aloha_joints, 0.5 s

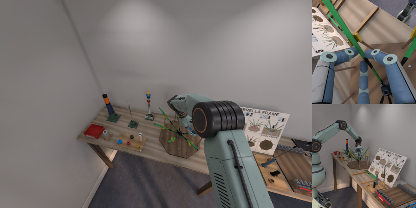R joints -22 48 74 -34 85 -62, 489 66 141, -23 -65 -72, -24 76 -61, 19, tips 0 -21 147, 9 5 147, -18 10 146. Torso joints 271. Base. Camera 54 230 740, 72 18 -67, 24 -97 0
[-0.384, 0.830, 1.299, -0.594, 1.488, -1.090, 0.13, 0.000, -0.021, 0.147, 0.009, 0.005, 0.147, -0.018, 0.010, 0.146, 0.271, 0.000, 0.000, 0.000]

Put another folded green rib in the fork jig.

[-0.371, 0.810, 1.345, -0.578, 1.419, -1.086, 0.03, 0.000, -0.020, 0.146, 0.005, 0.003, 0.144, -0.016, 0.011, 0.146, 0.271, 0.000, 0.000, 0.000]
